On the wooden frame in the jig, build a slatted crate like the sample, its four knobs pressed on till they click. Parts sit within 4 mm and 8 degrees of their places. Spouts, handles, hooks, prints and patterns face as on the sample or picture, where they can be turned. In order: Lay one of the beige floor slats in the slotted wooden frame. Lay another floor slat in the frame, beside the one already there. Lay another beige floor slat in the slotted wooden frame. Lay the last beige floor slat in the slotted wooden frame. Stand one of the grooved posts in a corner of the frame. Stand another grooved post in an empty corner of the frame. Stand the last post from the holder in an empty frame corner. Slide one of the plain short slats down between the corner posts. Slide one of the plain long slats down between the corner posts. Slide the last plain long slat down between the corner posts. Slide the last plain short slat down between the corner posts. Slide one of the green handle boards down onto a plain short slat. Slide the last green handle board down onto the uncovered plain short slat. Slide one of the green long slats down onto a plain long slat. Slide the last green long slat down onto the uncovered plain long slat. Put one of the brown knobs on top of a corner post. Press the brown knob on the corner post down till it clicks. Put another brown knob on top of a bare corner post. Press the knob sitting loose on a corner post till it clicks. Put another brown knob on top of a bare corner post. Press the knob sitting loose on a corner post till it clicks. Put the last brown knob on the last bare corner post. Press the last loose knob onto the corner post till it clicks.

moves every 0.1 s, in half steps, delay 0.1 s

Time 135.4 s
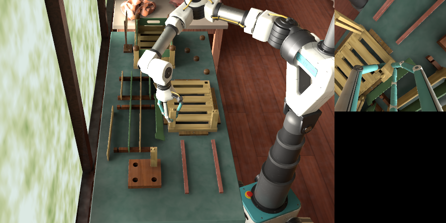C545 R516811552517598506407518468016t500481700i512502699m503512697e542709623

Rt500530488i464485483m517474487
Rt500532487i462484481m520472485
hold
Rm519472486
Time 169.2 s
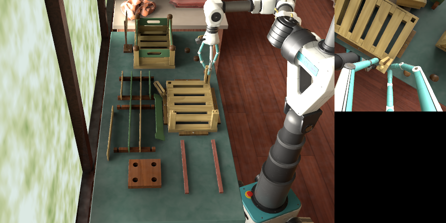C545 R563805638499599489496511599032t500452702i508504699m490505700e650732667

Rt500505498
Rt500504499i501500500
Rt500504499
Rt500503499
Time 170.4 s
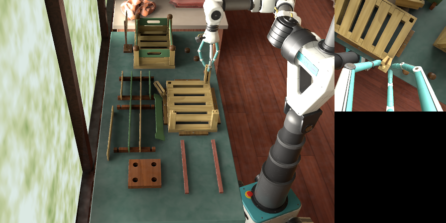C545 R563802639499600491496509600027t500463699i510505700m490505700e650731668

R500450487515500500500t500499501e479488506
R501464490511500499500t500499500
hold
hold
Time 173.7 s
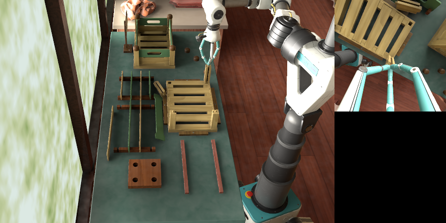C545 R563795634500600500496500600000t500494700i505502700m496502700e644727670

R501512498m508495497
R501516498t500508497i489494495m511494495
R502518501
R502522501
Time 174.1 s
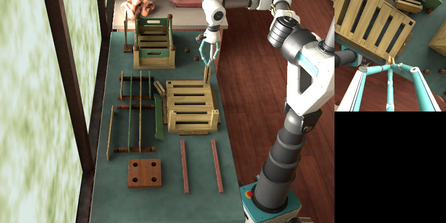C545 R563796634500600500496500600000t500494699i505502700m496502699e644728670

R501524502
R499526502
R499528502
R499530502
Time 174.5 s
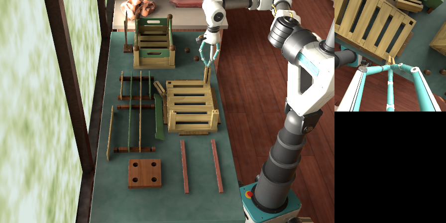C545 R563798634500600500496500600000t500495699i505503700m496503699e644727670

R501532502
R501532502e505510497
R501532502
hold
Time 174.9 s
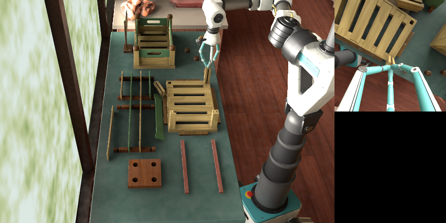C545 R563799634499600500496500600000t500495698i505503700m496504699e645728669

hold
hold
R500514500t500505499i489493496m511492497
R501500498t500502500i493496497m506495498
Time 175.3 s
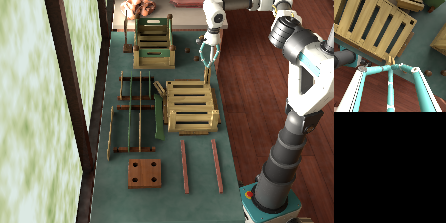C545 R563799634499600500496500600000t500496697i505504699m496504699e645728669

R501488496500500500500t500497501i500500499m499499500
R499476496t500494501i504502500m494502500e498498499
R492462491501506502500t500494501i504503500e493500502
R477454487504514507500e478500504
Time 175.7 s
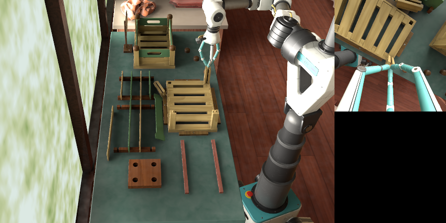C545 R563797635499600500496500600004t500491699i507504699m493504699e645728670

R443468475507536517500i502501500e452500507
R408494464513556525500e417498511
R378518455520572531500e373490512
R363536449526580533500e327474505
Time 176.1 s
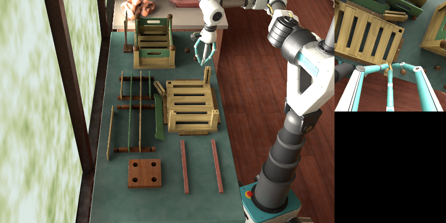C545 R549794630489599508523494597010t500488699i510506699m490505699e632727671

R359544448528580531500e294452491
R363548449531580528500e269432469
R370552453532576524500
R374554454531572522500
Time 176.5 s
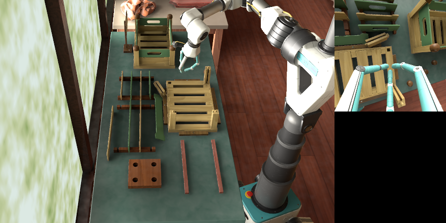C545 R526802624483593532565486575010t500488699i510506699m490505699e594717667

R387556458530564517500
R403556463526554512500
R431550471521540508500e377496401
R458542481513526506500
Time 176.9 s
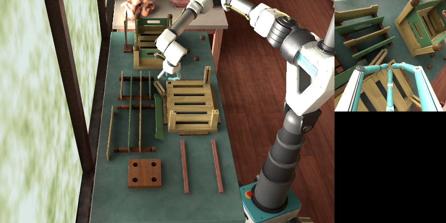C545 R510810620490586550585482549010t500488699i510506699m490505699e566709652

R482528490
R495514496501506502500
hold
hold
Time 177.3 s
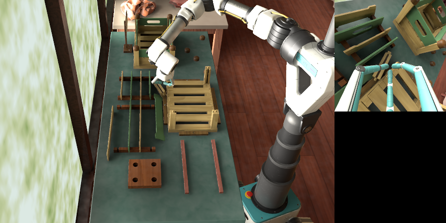C545 R506815619493584555590481540010t500488699i510506699m490505699e556711642

hold
hold
hold
R504496499
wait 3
Rt500496500i499500500
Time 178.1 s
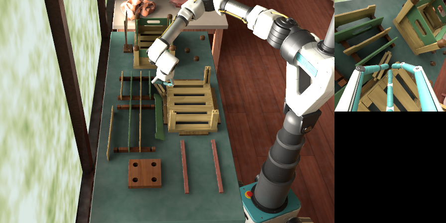C545 R506815619493584554590482540010t500488699i510506699m490505699e556711643

Rt500494499
Rt500494499
Rt500492500
Rt500491501
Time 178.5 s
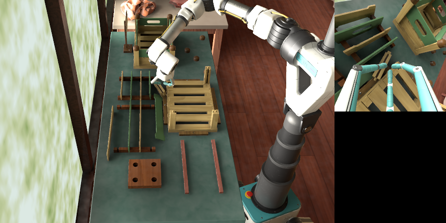C545 R506815619493584554590482540015t500481699i509506699m490505699e556711643

Rt500490501
Rt500491500
Rt500491500
Rt500491500
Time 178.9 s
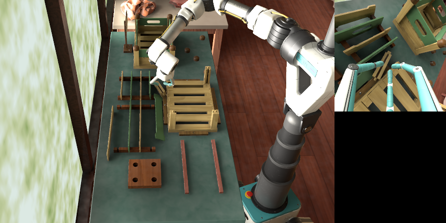C545 R506815619493584554590482540023t500468699i509506699m490505699e556711643

hold
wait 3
R502498501
R499502502
R496506501498500501500
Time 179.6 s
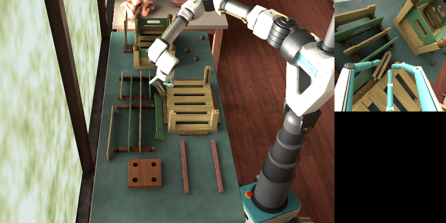C545 R506815619493584554590482540027t500462699i509506699m490505699e556711643

R494508500
R494508500
R496508501
R498510499
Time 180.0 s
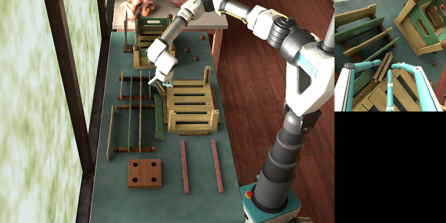C545 R504817619493584553590482540027t500462699i509506699m490505699e556711642

R502510499
R506512500
R506512500
R506512500
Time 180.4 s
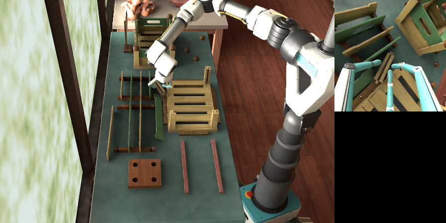C545 R505820619493584553590482540027t500462699i509506699m490505699e556712642

R507512498
R507510498
R507510498
R506510500
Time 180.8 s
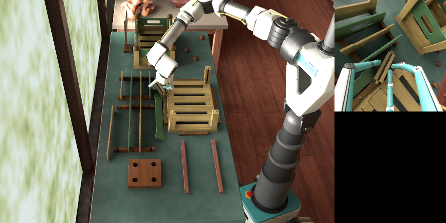C545 R505822619492584553590482540027t500462699i509506699m490505699e555713641

R506512500
R506512500
R506510500
R504508499
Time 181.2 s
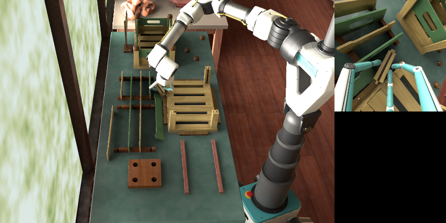C545 R506824619493584553590482540027t500462699i509506699m490505699e555713641

R504504499
hold
hold
hold
Rt500507501
